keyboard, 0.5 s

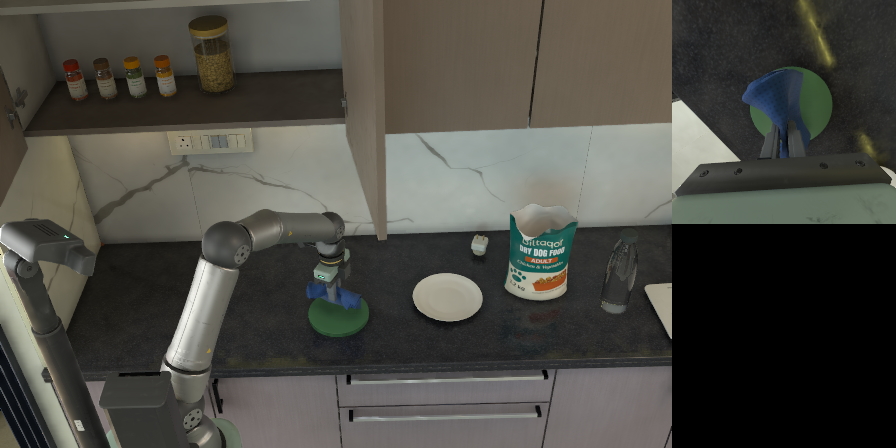R -79 1361 1456, 0 100 0, 47 0 88, 10. Camera 1452, -3 61 79, 100 5 0

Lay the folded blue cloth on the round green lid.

> d1 f15 s1 x4
